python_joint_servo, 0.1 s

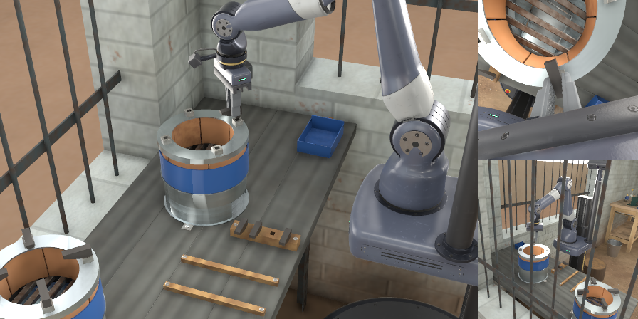R joints 1 26 86 0 68 -46, 495 -8 245, -1 0 -100, 71 -70 0, 13. Torso joints 487. Base. Camera -24 1280 1073, 30 -76 -57, -93 -35 -2
arm.servo_j([0.017, 0.461, 1.492, -0.004, 1.195, -0.805])
arm.gripper.move(0.013)
torso.move(0.487)
base.move(0.000, 0.000, 0.000)

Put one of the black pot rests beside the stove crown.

arm.servo_j([0.018, 0.467, 1.501, -0.003, 1.181, -0.805])
arm.gripper.move(0.000)
